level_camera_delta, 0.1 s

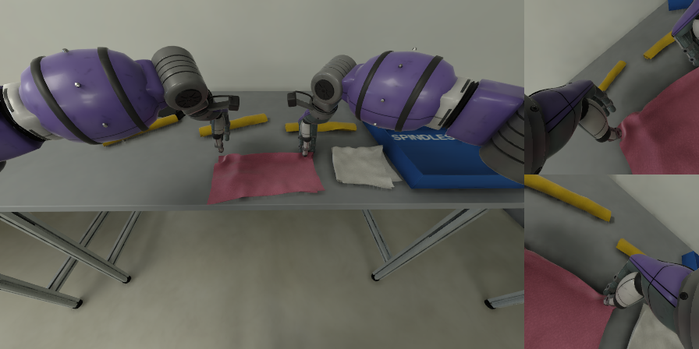R 125 351 444, 0 97 -26, -2 26 97, 0, tips 14 35 126, 22 48 125, 4 48 126, -13 47 122. L -107 303 417, 0 100 0, -6 0 -100, 33, tips 15 -23 125, 21 -72 125, 4 -71 125, -13 -71 122. Base. Head 0 46. Camera 1237, 0 72 70, 100 0 0

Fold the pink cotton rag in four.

R500500500500500500501t502514496i499495498m501496498r500501500 L497505496500492500495t500498500i500502500m500501500r500501500 B500500500 E500499
